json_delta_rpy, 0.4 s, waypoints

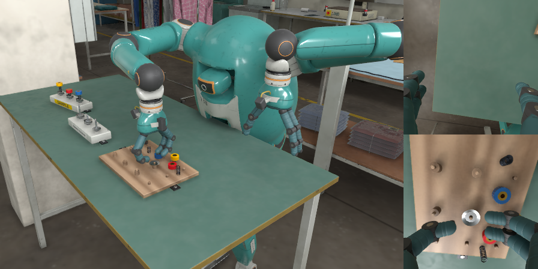R 512 92 42, -1 1 -100, -100 -4 1, 36, tips 0 -27 129, 12 26 131, -12 26 131. L 352 361 139, 0 0 -100, 0 -100 0, 126, tips 0 75 145, 12 -74 147, -12 -74 147. Camera 1068 763 531, -67 -60 -43, -67 74 2

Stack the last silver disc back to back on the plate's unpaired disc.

{"right": {"position": {"x": -1.2, "y": 0.0, "z": -17.2}, "rotation": {"roll": 0.1, "pitch": 0.1, "yaw": 0.0}, "thumb": {"thumb_x": 0.0, "thumb_y": -0.2, "thumb_z": 0.0}, "index": {"index_x": 0.0, "index_y": -0.5, "index_z": -0.1}, "middle": {"middle_x": 0.0, "middle_y": -0.5, "middle_z": -0.1}}}
